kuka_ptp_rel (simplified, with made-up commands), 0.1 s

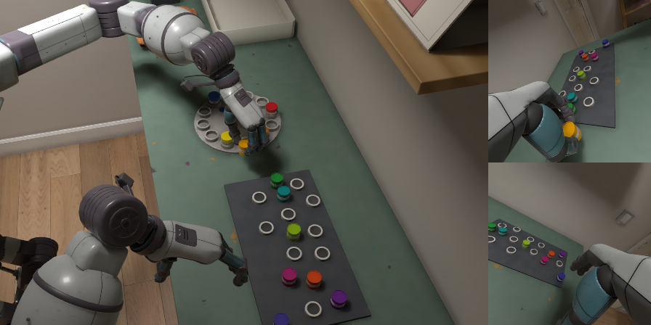R joints 99 60 -34 123 -115 101 -135, 680 -306 227, 0 0 -100, 100 0 0, 119, tips 21 -14 152, 30 130 154, 6 130 155. L joints 117 51 -73 104 80 -64 10, 791 146 102, 1 1 -100, -73 68 0, 23, tips 22 -36 153, 34 -80 155, 9 -79 154. Torso joints 279. Base. Camera 732 -805 1088, 4 67 -74, 100 -6 0

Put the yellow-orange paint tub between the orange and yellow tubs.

R: PTP_REL {A1 -0.05, A2 0.02, A3 -0.01, A4 -0.03, A5 -0.01, A6 -0.05, A7 -0.02}
L: PTP_REL {A1 -0.45, A2 1.42, A3 0.20, A4 -1.48, A5 2.80, A6 0.38, A7 -5.16}
L: GRIP(7.9)
L: SET_middle({middle_x 0.3, middle_y -0.9, middle_z 1.0})
